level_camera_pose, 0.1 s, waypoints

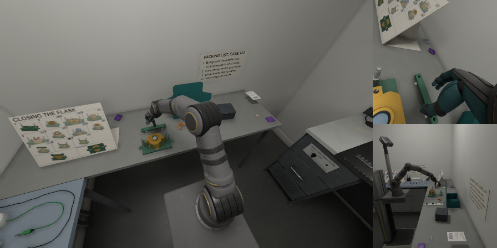R -220 585 528, 0 100 -2, -72 1 69, 47, tips 13 10 104, 17 69 105, 4 69 105. Base. Camera 704, 0 74 67, 100 0 0
R445646382500600498428501569047t500500500i500500500m500500500 B500500500

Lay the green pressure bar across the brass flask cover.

R441654394500600500458500591046m500501500 B499500500
